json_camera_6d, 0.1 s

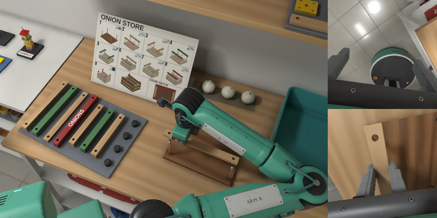R 68 101 1050, 0 55 83, 42 -75 50, 23. L -720 60 980, -2 58 81, 91 -32 25, 110. Base. Camera 1060, 2 -58 -81
{"right": {"position": [0.068, 0.101, 1.050], "rotation": [-0.908, -0.351, 0.230, 0.419, -0.755, 0.504], "gripper": 0.023}, "left": {"position": [-0.720, 0.060, 0.980], "rotation": [-0.404, -0.748, 0.526, 0.915, -0.316, 0.253], "gripper": 0.110}, "base": [0.000, 0.000, 0.000]}

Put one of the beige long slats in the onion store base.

{"right": {"position": [0.070, 0.112, 1.045], "rotation": [-0.907, -0.351, 0.233, 0.422, -0.752, 0.506], "gripper": 0.000}, "left": {"position": [-0.720, 0.060, 0.980], "rotation": [-0.404, -0.749, 0.525, 0.915, -0.316, 0.252], "gripper": 0.110}, "base": [0.000, 0.000, 0.000]}
